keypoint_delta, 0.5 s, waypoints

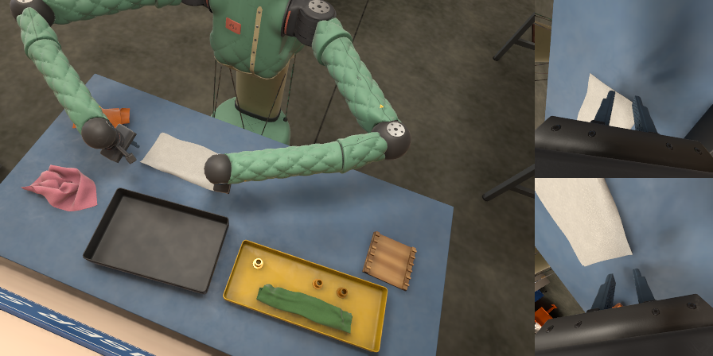R -371 1029 601, 14 94 31, -47 34 -81, 32. L -37 1029 507, 8 94 33, -15 34 -93, 32. Base. Camera 1089, 8 89 45, 100 -9 0

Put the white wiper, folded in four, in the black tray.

R537462526484531415447497441 L510462594502498423457532426 B500500500
